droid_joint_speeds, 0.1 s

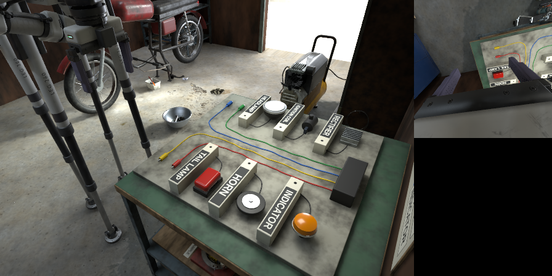R joints 88 109 -70 111 -65 101 -151, 608 -195 307, 0 0 -100, 0 100 0, 110. Torso joints 640. Base. Camera 1146 -522 558, -50 62 -61, 81 59 -6

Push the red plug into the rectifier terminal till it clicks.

[0.00, 0.00, 0.00, 0.00, 0.00, 0.00, 0.00, 0.00, 0.000, -0.012, 0.133, -0.03]
